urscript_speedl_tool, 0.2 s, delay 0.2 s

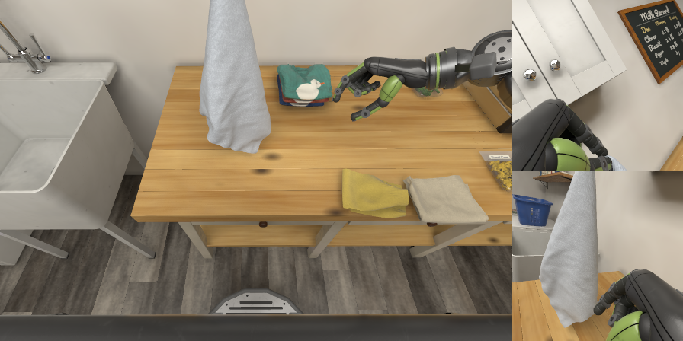R 186 334 379, -56 82 -15, -67 -34 66, 22, tips 15 21 124, 15 72 125, 7 44 74, -10 40 66, -21 39 59. L -57 70 441, 51 75 42, -43 65 -63, 0, tips 15 -39 125, 16 -53 126, 7 -45 63, -10 -43 56, -22 -42 51. Base. Head 0 56. Camera 1427, 0 83 55, 100 0 0

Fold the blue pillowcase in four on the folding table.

speedl(in_tool([0.000, 0.000, 0.000, 0.00, 0.00, 0.00]), a=5) # right
rq_move(196) # right
set_thumb([0.000, 0.000, 0.000]) # right
set_index([0.000, 0.000, 0.000]) # right
set_middle([0.000, 0.000, 0.000]) # right
set_ring([0.000, 0.000, 0.000]) # right
set_little([0.000, 0.000, 0.000]) # right
speedl(in_tool([0.000, 0.000, 0.000, 0.00, 0.00, 0.00]), a=5) # left
rq_move(255) # left
set_thumb([0.000, 0.000, 0.000]) # left
set_index([0.000, 0.000, 0.000]) # left
set_middle([0.000, 0.000, 0.000]) # left
set_ring([0.000, 0.000, 0.000]) # left
set_little([0.000, 0.000, 0.000]) # left
set_base([0.000, 0.000, 0.00])
set_head([0.00, 0.00])
